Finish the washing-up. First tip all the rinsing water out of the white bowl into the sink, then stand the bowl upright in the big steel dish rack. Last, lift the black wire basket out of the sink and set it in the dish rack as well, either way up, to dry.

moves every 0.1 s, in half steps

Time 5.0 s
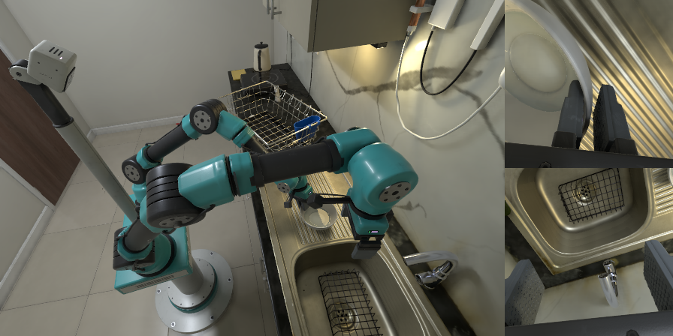C545 R548629318500600501503499600094 L538716398523595478432532566013

L500496500
hold
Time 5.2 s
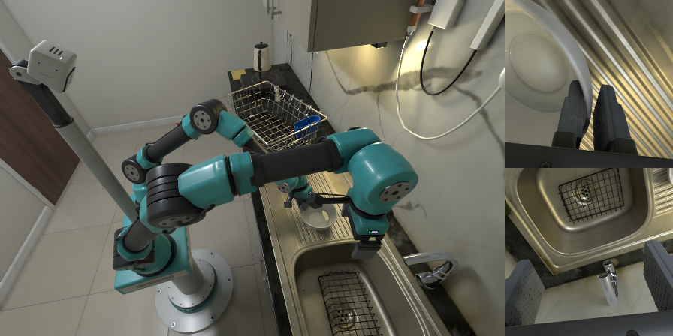C545 R548629318500600501503499600094 L538716398523595478432531566013

hold
L500476498
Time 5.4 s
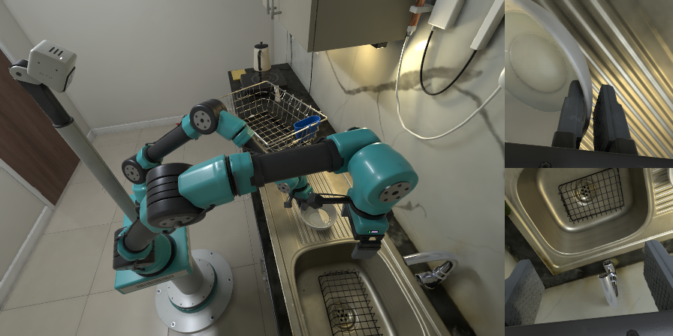C545 R548629318500600501503499600094 L538716398523595478432531566013

L501454494
L511444474501504496500
